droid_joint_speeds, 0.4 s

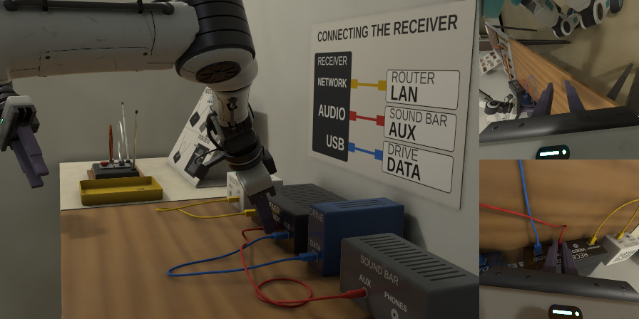R joints 95 23 -118 72 -102 41 -88, 683 -125 38, 52 14 -84, 40 83 38, 10. L joints 47 77 -51 103 124 -73 16, 404 259 114, 0 -71 -71, 0 71 -71, 30. Torso joints 310. Camera -41 -778 338, 69 70 -18, 71 -70 0

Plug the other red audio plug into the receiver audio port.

[0.01, 0.01, -0.01, 0.04, -0.03, 0.01, 0.04, 1.00, 0.00, 0.01, 0.00, 0.01, 0.00, 0.00, 0.00, 0.76, 0.000]
